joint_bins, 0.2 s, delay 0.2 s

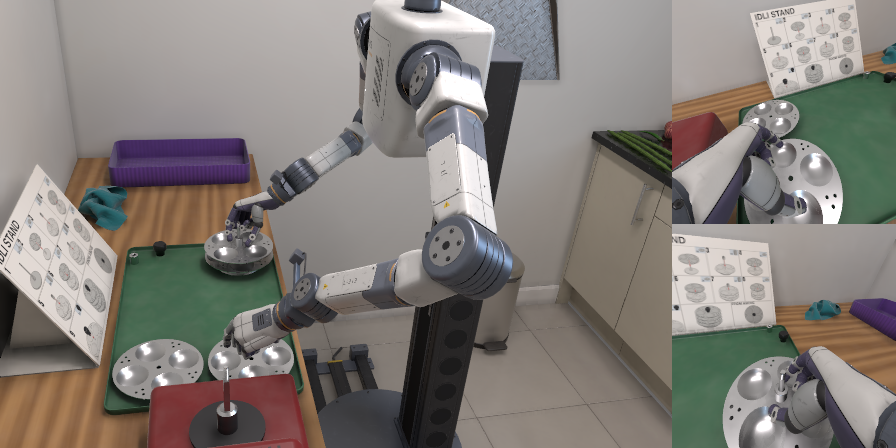R joints -15 34 -36 114 -25 -49 105, 402 -159 76, 32 43 -85, 84 -55 4, 22, tips 15 21 124, 15 72 125, 7 44 74, -10 41 65, -22 40 59. L joints 16 65 -69 107 -6 -20 105, 399 232 68, 1 -46 -89, -100 -3 0, 54, tips 15 0 125, 15 -94 125, 6 -44 74, -10 -40 66, -21 -39 59. Torso joints 878. Base. Camera 466 1201 862, -20 -86 -48, -98 19 6

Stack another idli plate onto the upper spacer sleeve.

125 132 130 132 129 128 129 138 128 111 128 128 145 128 128 128 128 128 128 128 128 128 129 123 123 131 120 123 132 129 145 128 128 128 128 128 128 128 128 128 128 128 128 128 128 128 128 128 128 128
